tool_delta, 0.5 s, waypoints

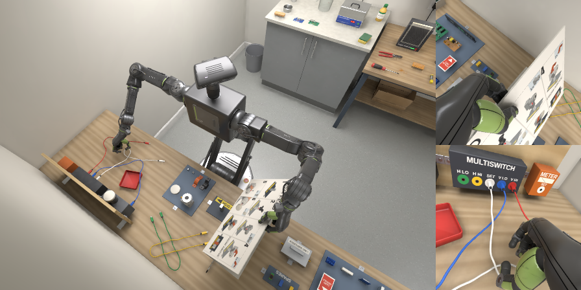R -668 1299 779, 12 94 -31, -90 -2 -43, 13, tips 17 27 106, 17 67 108, 7 44 74, -10 40 66, -21 39 59. L 120 960 243, -67 72 19, -30 -50 81, 0, tips 22 -46 121, 23 -59 124, 6 -52 122, -10 -43 56, -22 -42 51. Base. Camera 1364, -5 85 53, 100 5 0

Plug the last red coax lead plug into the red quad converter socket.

R459432500529509440500t500500499i500500500m500500500r500500500l501500499 L501500500500500500500t497460467i496526486m498518488r500499500l501501501 B500500500
